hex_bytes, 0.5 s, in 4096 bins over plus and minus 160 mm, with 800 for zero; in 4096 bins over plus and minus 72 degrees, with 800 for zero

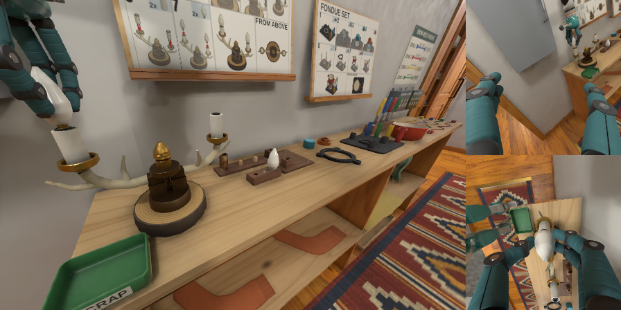R -226 20 202, 0 100 -1, -41 0 91, 24, tips 0 -20 145, 12 21 146, -12 21 146. L -416 -84 -256, -6 20 98, 91 41 -3, 126, tips 0 75 145, 12 -74 147, -12 -74 147. Base. Head -29 25. Camera 1072, 0 42 91, 100 0 0

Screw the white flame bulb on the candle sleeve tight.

80A8068067FB80BE56ED68008147FA800800800800800800800800800800800800000800800800800800800800800800800800800800800
